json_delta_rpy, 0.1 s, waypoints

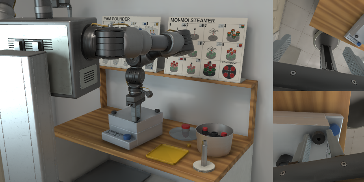R 416 -198 145, 0 0 -100, -100 7 0, 34. L 559 297 590, 0 0 -100, 0 -100 0, 110. Camera -965 -808 703, 88 39 -27, 39 -92 -3

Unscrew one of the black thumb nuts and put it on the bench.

{"right": {"position": {"x": -0.4, "y": 0.4, "z": -0.4}, "rotation": {"roll": 0.0, "pitch": 0.0, "yaw": -22.2}, "grip": 0.00}, "left": {"position": {"x": -0.3, "y": -0.8, "z": 0.2}, "rotation": {"roll": 0.0, "pitch": 0.0, "yaw": -0.1}}}
